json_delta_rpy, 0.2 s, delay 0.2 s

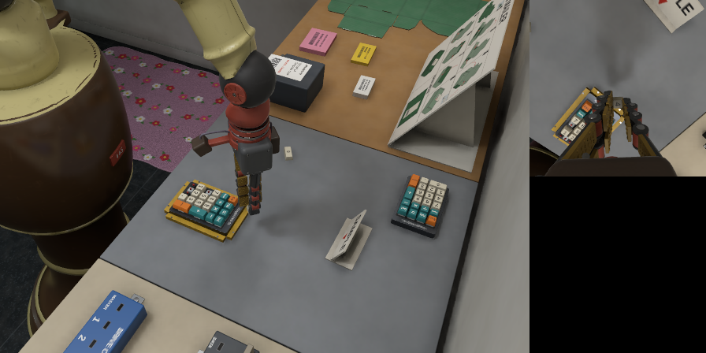R 532 -83 88, 0 0 -100, 55 -84 0, 14. Base. Camera 708 -622 779, -18 65 -74, 96 27 0

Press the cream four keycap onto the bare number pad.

{"arm": {"position": {"x": -38.8, "y": 18.3, "z": -8.0}, "rotation": {"roll": 0.1, "pitch": 0.1, "yaw": 17.1}, "grip": 0.08}}
